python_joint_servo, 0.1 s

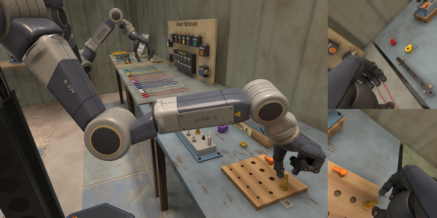R joints 35 40 -15 58 19 -61 -16, 599 -425 71, 0 0 -100, 99 -14 0, 13, tips 15 27 125, 15 67 126, 6 43 74, -10 41 65, -22 39 59. L joints 70 46 -49 109 51 -96 -5, 439 346 251, 0 0 -100, -98 18 0, 39, tips 15 -20 124, 21 -75 125, 4 -74 125, -12 -75 122, -27 -77 109. Torso joints 636. Base. Camera 204 -688 425, 28 87 -41, 94 -33 -5
right.servo_j([0.612, 0.694, -0.268, 1.014, 0.331, -1.070, -0.275])
right.gripper.move(0.013)
right.move_thumb(0.015, 0.027, 0.125)
right.move_index(0.015, 0.067, 0.126)
right.move_middle(0.006, 0.043, 0.074)
right.move_ring(-0.010, 0.041, 0.065)
right.move_little(-0.022, 0.039, 0.059)
left.servo_j([1.227, 0.805, -0.850, 1.903, 0.889, -1.683, -0.080])
left.gripper.move(0.039)
left.move_thumb(0.015, -0.020, 0.124)
left.move_index(0.021, -0.075, 0.125)
left.move_middle(0.004, -0.074, 0.125)
left.move_ring(-0.012, -0.075, 0.122)
left.move_little(-0.027, -0.077, 0.109)
torso.move(0.636)
base.move(0.000, 0.000, 0.000)

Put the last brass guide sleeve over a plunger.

right.servo_j([0.608, 0.682, -0.267, 0.985, 0.333, -1.030, -0.285])
right.move_index(0.015, 0.066, 0.125)
left.move_little(-0.027, -0.078, 0.109)
